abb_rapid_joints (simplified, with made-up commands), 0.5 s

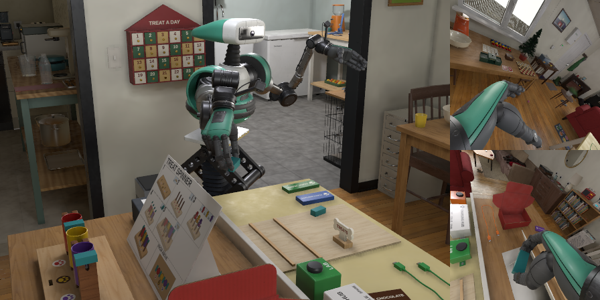R joints 78 61 12 45 -3 -92 32, 378 -790 1131, 19 5 -98, 2 -100 -5, 44, tips 15 12 125, 25 71 125, 9 71 125, -10 43 56, -22 42 51. L joints 31 55 21 129 65 -82 96, 476 313 1221, 55 -74 -38, -77 -63 12, 96, tips 15 12 123, 21 -106 124, 4 -106 125, -13 -107 122, -28 -104 102. Torso joints 240. Base. Camera 876 -1941 1592, -39 86 -32, 91 40 -1
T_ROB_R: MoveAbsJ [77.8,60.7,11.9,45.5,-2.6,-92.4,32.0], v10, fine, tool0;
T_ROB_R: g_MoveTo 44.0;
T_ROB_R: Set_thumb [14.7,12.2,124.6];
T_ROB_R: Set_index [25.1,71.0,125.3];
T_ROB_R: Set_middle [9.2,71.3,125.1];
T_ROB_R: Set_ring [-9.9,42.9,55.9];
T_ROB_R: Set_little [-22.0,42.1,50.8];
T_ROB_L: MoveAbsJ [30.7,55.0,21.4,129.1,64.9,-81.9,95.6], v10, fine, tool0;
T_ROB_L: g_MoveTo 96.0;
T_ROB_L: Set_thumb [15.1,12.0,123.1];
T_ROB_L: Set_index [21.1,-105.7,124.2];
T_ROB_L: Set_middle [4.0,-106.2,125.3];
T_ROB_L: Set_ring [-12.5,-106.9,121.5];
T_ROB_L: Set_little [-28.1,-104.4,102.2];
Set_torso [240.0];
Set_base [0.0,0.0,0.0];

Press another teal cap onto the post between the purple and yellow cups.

T_ROB_R: MoveAbsJ [77.6,60.7,12.0,45.7,-2.5,-92.5,32.0], v400, fine, tool0;
T_ROB_R: g_MoveTo 29.2;
T_ROB_R: Set_thumb [20.5,60.1,108.6];
T_ROB_R: Set_index [21.0,47.9,118.3];
T_ROB_R: Set_middle [5.8,46.3,114.2];
T_ROB_R: Set_ring [-10.0,43.2,55.9];
T_ROB_R: Set_little [-21.6,42.1,50.7];
T_ROB_L: MoveAbsJ [30.6,55.0,21.5,129.1,64.9,-82.0,95.6], v300, fine, tool0;
Set_base [-75.4,-82.5,-3.2];
